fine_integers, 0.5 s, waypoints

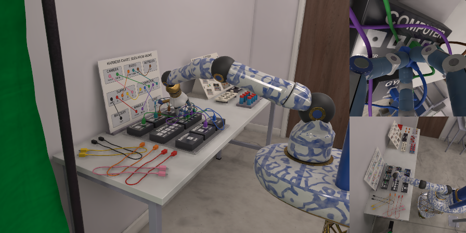R 681 -209 882, 1 -59 -81, -2 -81 59, 6, tips 0 -7 143, 12 4 146, -13 4 146. Base. Camera -9 1022 1375, 49 -80 -34, -85 -52 0
68083,-20912,88209,25154,-149,234,628,0,-692,14324,1226,405,14606,-1284,443,14587,0,0,0

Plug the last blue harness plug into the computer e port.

68103,-20767,87486,25131,-98,183,0,0,256,13768,-999,-631,13207,927,-502,13193,-17,3,-2
